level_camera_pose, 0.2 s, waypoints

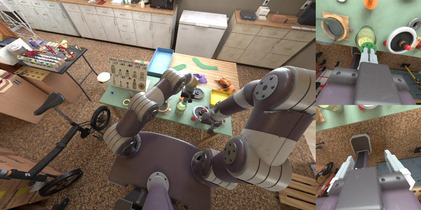R 293 642 222, 0 100 1, 96 0 -27, 94. L 219 720 459, 1 100 0, 96 -1 -27, 7. Base. Camera 937, 0 87 50, 100 0 0
R573660306500600501596500473094 L555680365501600500596499473007 B500500500

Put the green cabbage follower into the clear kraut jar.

L554680365501600500596499473000
